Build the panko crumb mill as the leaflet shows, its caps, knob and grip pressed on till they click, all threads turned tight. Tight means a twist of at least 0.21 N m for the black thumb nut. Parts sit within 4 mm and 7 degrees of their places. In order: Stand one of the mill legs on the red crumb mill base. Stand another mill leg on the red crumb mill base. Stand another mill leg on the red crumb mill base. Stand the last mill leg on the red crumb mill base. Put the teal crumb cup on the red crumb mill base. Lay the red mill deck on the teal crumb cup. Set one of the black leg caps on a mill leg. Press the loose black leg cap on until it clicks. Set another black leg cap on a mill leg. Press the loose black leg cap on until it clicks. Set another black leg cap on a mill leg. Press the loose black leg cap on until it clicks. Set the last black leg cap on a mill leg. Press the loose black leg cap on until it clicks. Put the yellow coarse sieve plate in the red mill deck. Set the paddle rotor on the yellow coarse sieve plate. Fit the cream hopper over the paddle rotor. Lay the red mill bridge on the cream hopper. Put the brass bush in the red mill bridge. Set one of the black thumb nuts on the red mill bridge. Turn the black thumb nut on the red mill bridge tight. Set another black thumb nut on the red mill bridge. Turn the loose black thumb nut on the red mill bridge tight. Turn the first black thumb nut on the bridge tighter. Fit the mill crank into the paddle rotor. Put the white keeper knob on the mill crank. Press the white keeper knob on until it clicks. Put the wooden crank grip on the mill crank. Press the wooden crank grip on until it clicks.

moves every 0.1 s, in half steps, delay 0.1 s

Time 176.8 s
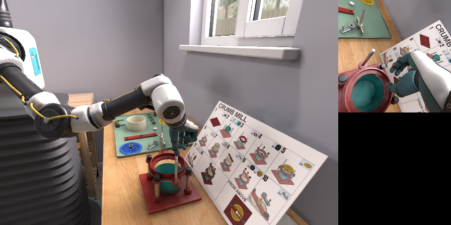C522 R514585382500600500549500587024t515527625i523566625m506566625r490540566l479539560e428553368

B499497550
B500497558
B500497565
B499497570
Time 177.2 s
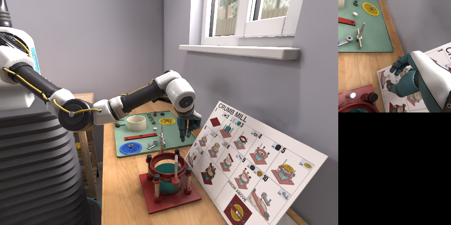C522 R520585409500600500534500594024t515527625i523566625m506566625r490540566l479539560e439553382

B499496575
B499496577
B500496579
B500496578
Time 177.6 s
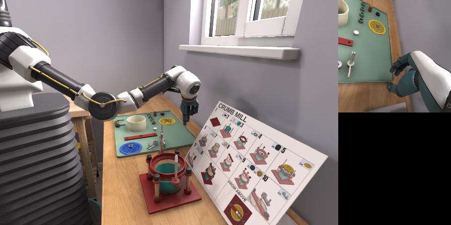C522 R522585449500600500512500599024t515527625i523566625m506566625r490540566l479539560e449553404

B499496575
B499496572
B500497568
B500497563
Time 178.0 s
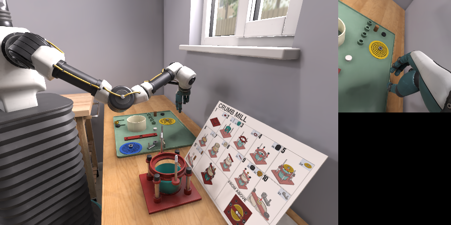C522 R515585488500600500489500599024t515527625i523566625m506566625r490540566l479539560e454553427

B499497555
B499498547
B500498537
B500498527
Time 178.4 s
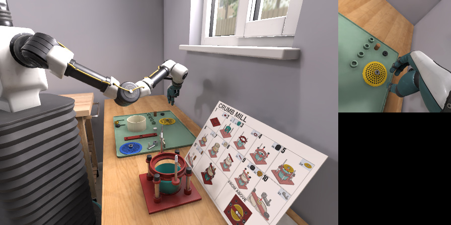C522 R505585513500600500473500596024t515527625i523566626m506566625r490540566l479539560e455553442

B500499518
hold
hold
hold
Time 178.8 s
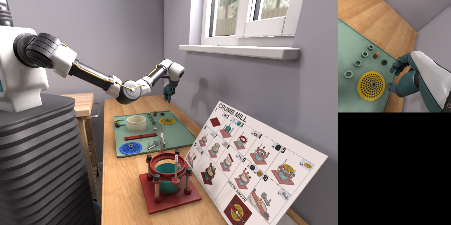C522 R502585520500600500469500595024t515527625i523566626m506566625r490540566l479539560e455553445

R497528497t500494500i500506500m500506500 B500500501
R496562495
R493594494
R493602494
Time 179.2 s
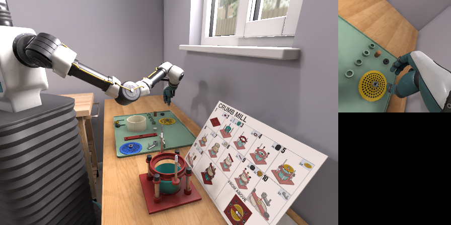C522 R501593520500600500469500595034t515522625i523571626m506571625r490540566l479539560e453556445

R493598494
R494582496
R495558498
R497538499
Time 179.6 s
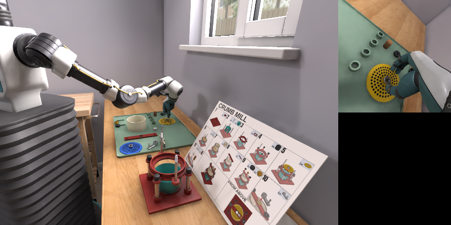C522 R500613519500600500469500595036t515521625i524572626m506572625r490540566l479539560e449559447

R497516499
hold
hold
hold
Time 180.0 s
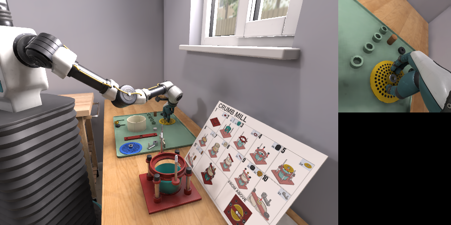C522 R500617519500600500469500595036t515521625i524572626m506572625r490540566l479539560e449558448

R497496499
Rt500514500i500488500m500488500
R497496499
Rt500510500i500487500m500488500
Rt500504499
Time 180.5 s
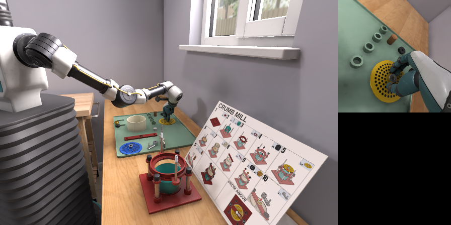C522 R501617519500600500469500595016t515531625i524563626m506563626r490540566l479539560e449558448

Rt500505498i500498499m500498499r500500499
Rt501512496i499497498m500497498r500500497l500501498
Rt502518495i499496498m500495497l501500497
Rt501516495i499494498m500494497r500500497
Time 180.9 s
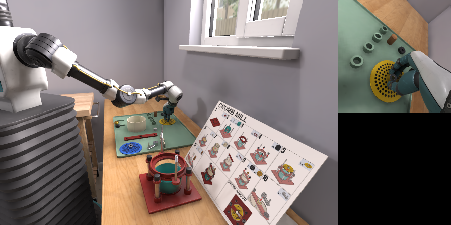C522 R501617519500600500469500595014t515532624i524561625m506562626r490540565l479539559e449558448

R497484499i499493498m500493497r500500497l501501497
R497462497r500500497l501500497
R499436498500502500500r500500497
R504416498500504500500r500500497l500500498
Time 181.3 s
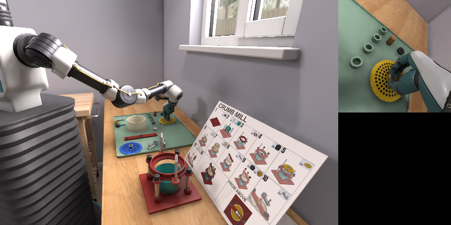C522 R501613519500600500469500595013t515534624i524561626m506562625r490540561l479540555e450559446

R508402499500510500500
R512396497500514500500r500501497l500501498
R516394498500516500500
R516394498500516500500
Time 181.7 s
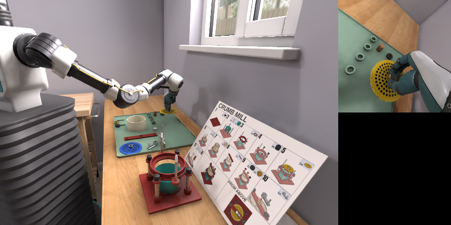C522 R503594519500600500476500597013t515534624i524561626m506562625r490540558l479540553e454555443

R516394498500516500500t502513496m500492497r500501499l500501499
R514396498500516500500
R514406498500514500500
R510424498500510500500i498492497r499501499l500501499
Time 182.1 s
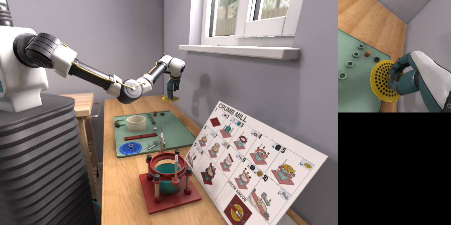C522 R507573519500600500487500599013t515534624i524561626m506562625r490541557l479541552e458549444

R506450498500508500500
R502474499
hold
hold
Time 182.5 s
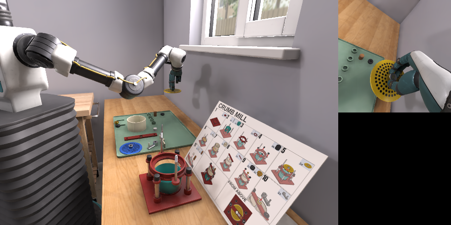C522 R509565519500600500492500600013t515533624i524561625m506562625r490542556l478542551e459546446

hold
B500500499
B498501493
B495502482
B492504470
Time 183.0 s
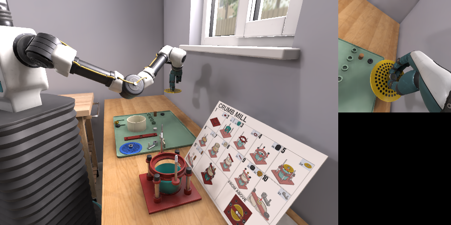C522 R510565516500600500493500600013t515533624i524561625m506562625r490542556l478542551e458546442

B489505459
B486507448
B484508439
B482509432
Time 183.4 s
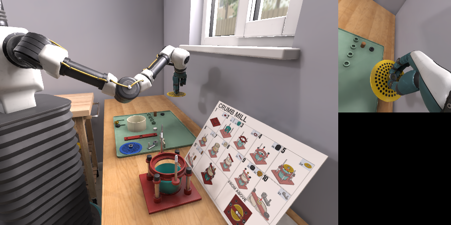C522 R515565489500600500507500600013t515533624i524561625m506562625r490542556l478542551e454546420

R496496500 B481510428
B480510426
B480510424
B481510426
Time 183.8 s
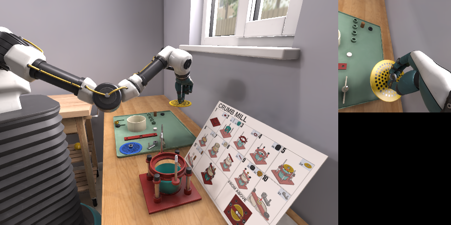C522 R516565444500600500529500596013t515533624i524561625m506561625r490542556l478542551e441546391

B482510429
B483509435
B485508442
B488506453
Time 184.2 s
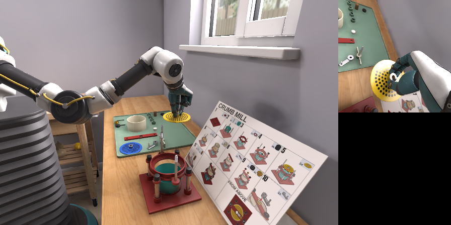C522 R508565403500600500548500588013t515533624i524561625m506561625r490542556l478542551e424546368

B490505463
B493503474
B497501487
hold
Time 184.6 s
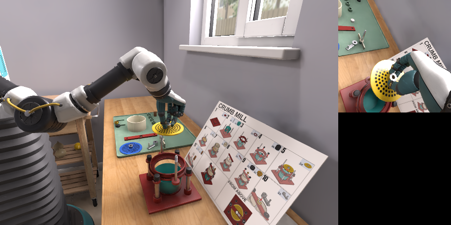C522 R501565384500600500557500582013t515533624i524561625m506561625r490542556l478542551e416546359

hold
hold
hold
hold
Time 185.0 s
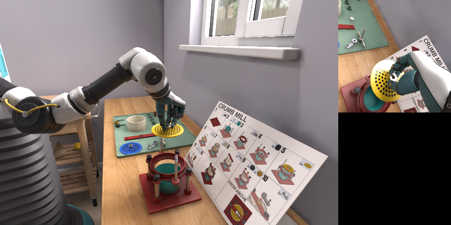C522 R502565384500600500557500582013t515533624i524561625m506561625r490542556l478542551e416546359

hold
hold
hold
hold
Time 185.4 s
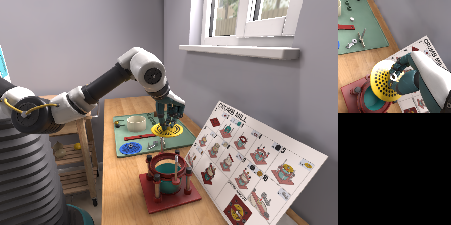C522 R502565384500600500557500582013t515533624i524561625m506561625r490542556l478542551e416546359

hold
R498504475500496500500
R501516450500492500500
R500540444500492500500
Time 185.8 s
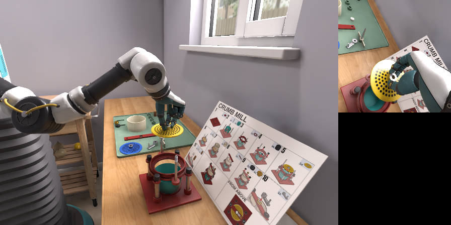C522 R502566381500600500556500583013t515533624i524561625m506561625r490542556l478542551e416545356

R500562459
R498578479
R498578494
R494566502
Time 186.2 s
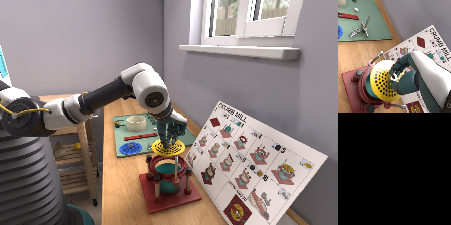C522 R502580373499600500553500585013t515533624i524561625m506561625r490542556l478542551e414548354

R494548502
R496524500
hold
hold
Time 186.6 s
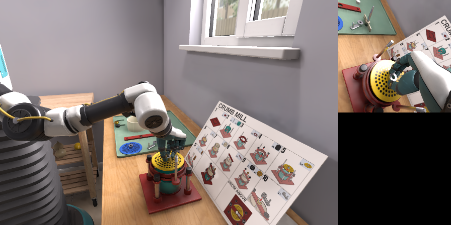C522 R502589373500600500553500585013t515533624i524561625m506561625r490542556l478542551e413550355

R496494502
hold
R496494502500498500500
hold
R496498502
R496500502498498501500
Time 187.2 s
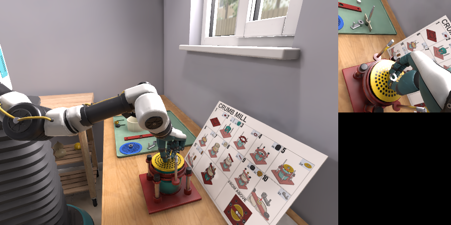C522 R502589373500600500552500585013t515533624i524561625m506561625r490542556l478542551e413550355

R496502502
R496504502
R496506502
R496506502
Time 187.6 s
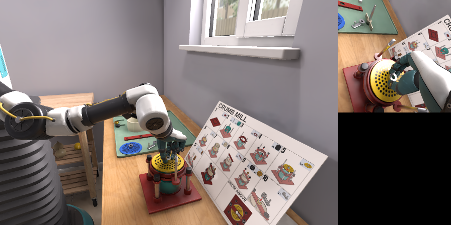C522 R502591373499600499552501586013t515533624i524561625m506561625r490542556l478542551e413550356

R496506502
R496504502
R496504502
R497504499
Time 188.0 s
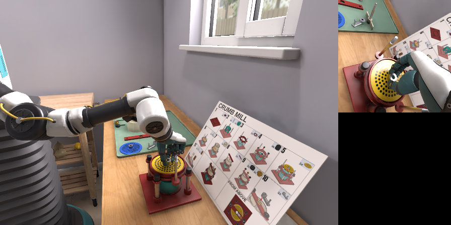C522 R502593373499600499552501586013t515533624i524561625m506561625r490542556l478542551e413550357

hold
hold
R496496502
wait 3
Rt501510497i499494498m500494497r500501500
Rt500503499i500498499m500498499
Rt500499500i500501500m500501500r500499500
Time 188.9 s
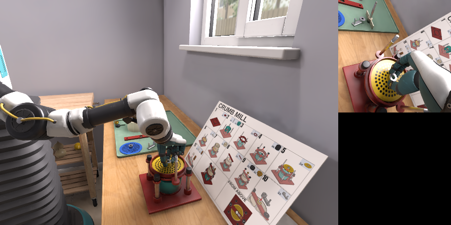C522 R503594373499600499552501586015t515532625i525561625m506562625r490542556l478542551e413550357

Rt500497500i500504500m500504500r500499500
Rt500495500i500505500m500505500
Rt500492500i499509500m500508500r500500503l500498504
Ri499506500m500505500r500499504l500499503
Ri499503500r500499508l501498506
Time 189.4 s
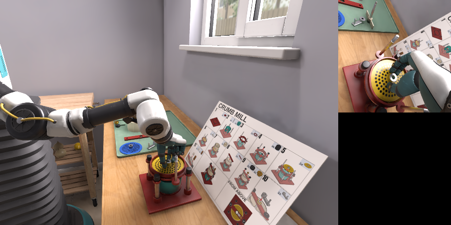C522 R502594373499600499552501586029t515525625i524569625m506569625r490541559l478541553e413550357

R496492502t500499500l500499503
R496472502l500500503
R497448503r500500502l500500502
R505432522499504498500r500500502
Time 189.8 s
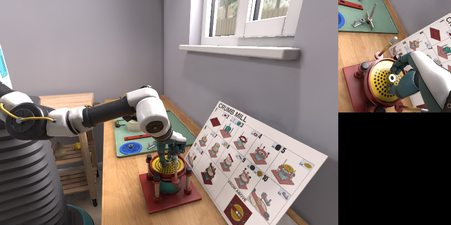C522 R503589373499600499552501586031t515524625i523569625m506570625r490540565l478540557e414549356

R512434549500506500500
R522460580500508500500l501500501
R531486600500510500500
R531502611500512500500
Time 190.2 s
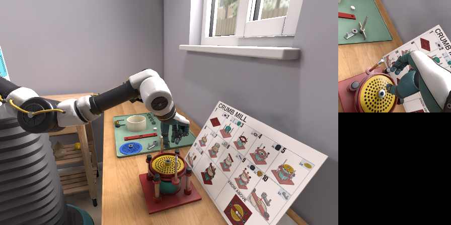C522 R507581388499600499557501582031t515524625i523569625m506570625r490540566l479540559e418547368

R528504609499514498500l500499501
R520504611499514498500
R511504610499514498500
R497504612501514497500
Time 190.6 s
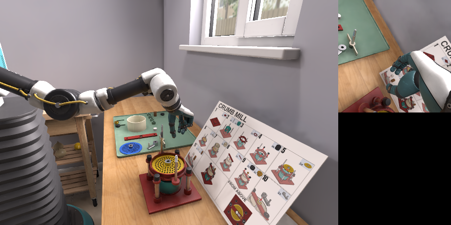C522 R513583410499600499564501577031t515524625i523569625m506570625r490540566l479539560e420545386

R480506612502514499500
R462506607500514500500
R447506602499514498500
R438506595499514498500
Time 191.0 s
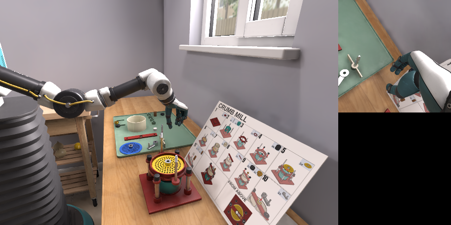C522 R506585433500600499572501570031t515524625i523569625m506570625r490540566l479539560e414552399

R436506590500514500500
R445504575500512500500
R457502557500510500500
R476500530
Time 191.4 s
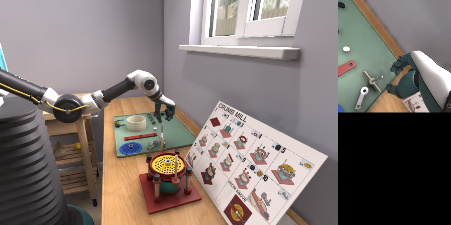C522 R496586448500600499578500563031t515524625i523569625m506570625r490540566l479539560e405560409

R489498511
hold
hold
R498520501t500504499m500499500
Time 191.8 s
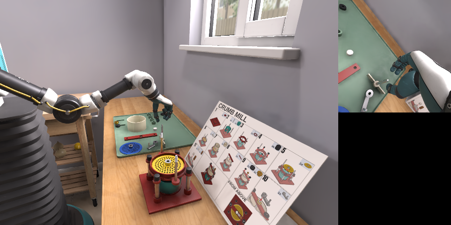C522 R495587449500600499578501562031t515524625i523569625m506570625r490540566l479539560e404560410

R498544501502500499500t500509498i500497499m500497499r500500498l500501499
R497568499t500503499i500499500m500499500r500500499l501500500
R499572498t500506499i500497500m500497499r500500498l501500499
R497566499t500495501i500501501m500501501r500500501l500500501
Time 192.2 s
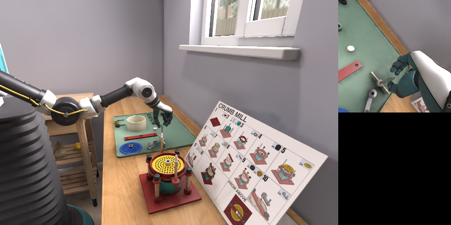C522 R495599449500600500578500562023t515529623i523568625m506568625r490540565l479539559e402563409

R497552499t500496501
R496538502l500500501
R496528502
R496512502
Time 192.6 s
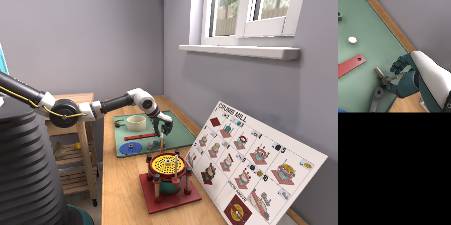C522 R495609449500600500578500562027t515526624i523568625m506568625r490540566l479539560e401564409

hold
hold
Rt500505500i500495500m500495500
R497496499
Ri500495500m500495500
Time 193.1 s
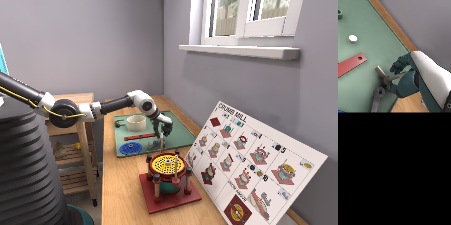C522 R495609449500600500578500562021t515529624i523565626m506565626r490540566l479539560e401564408

Rt500504500i500494500m500495500
Rt500503500i500495500m500495500
Rt500503500i500494500m500494500
Rt500504500i500494500m500494500
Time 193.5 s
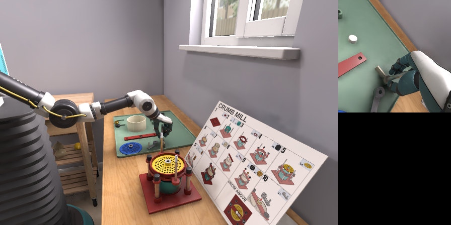C522 R495609449500600500578500562011t515533624i523559626m506559626r490540566l479539560e401564408

Rt500504500i500494500m500494500
Rt500504500i500494500m500494500
Rt500504500i500495499m500495499
Rt500503499i500497499m500498499
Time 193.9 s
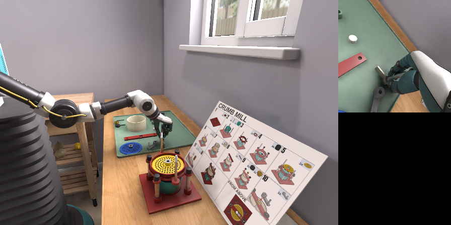C522 R495609449500600500578500562003t515535625i524553626m506553626r490540566l479539560e401564408

Rt501508497i499497498m500498498r500500497l500500498
R498492501t501509497m499497498l501500497
R498474501t501510497i499495499m499495498r500500497
R499448498t500508498r500500497l501501497
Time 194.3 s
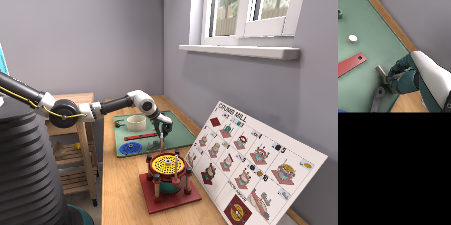C522 R495608449500600500578500562001t516537624i524554626m506554625r490540563l479539557e401564408

R504426490i499494498r500500497
R514414477l500500498
R533424454r500500497l500500498
R548442432
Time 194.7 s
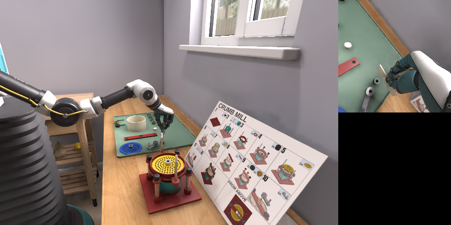C522 R498593444500600500578500562000t516538624i524552625m506553626r490540560l479540555e406560406

R555456419i499497499r500501497l500501498
R554460412
R545460410
R534460405r500501498l500501498
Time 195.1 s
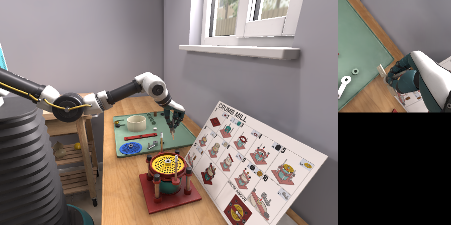C522 R510585426500600500578500562000t516538624i524552626m506553626r490541558l479540553e415552396

R520460403
R508460399
R492460397t501508497r499501499
R481464397
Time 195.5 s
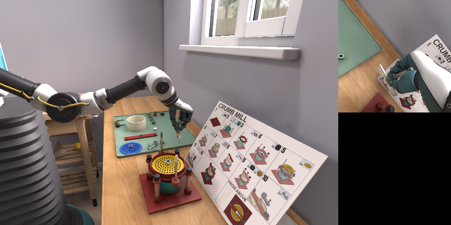C522 R513578405500600500578500562000t516538624i524552626m506553626r490542556l478541551e418550382

R471466399
R465466402
R464468403
R464474404
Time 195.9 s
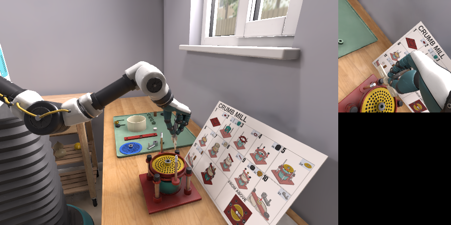C522 R507572385501600500578500562000t516538624i524552626m506553626r490542556l478541551e414551362

R471504425
R480532452
R489546479
R495538493
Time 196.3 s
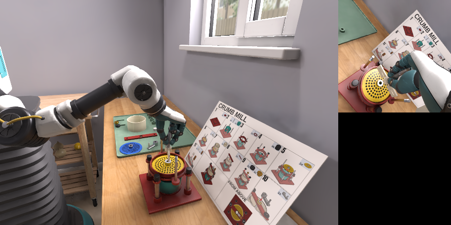C522 R503577373500600500578500562000t516538624i524552626m506553626r490542556l478541551e409552350

R496522502500498500500
R496506502
R496498502500500500500
hold
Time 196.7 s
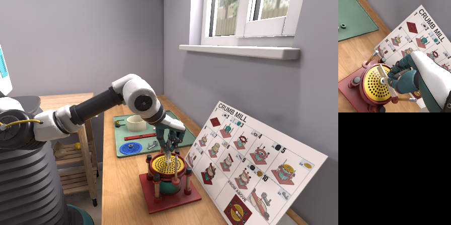C522 R503580373500600500578500563000t516538624i524552626m506553626r490542556l478541551e408553350

hold
R496490502497494497500
R495486504494486492500
R494480507491480489500
R492484508491478489500
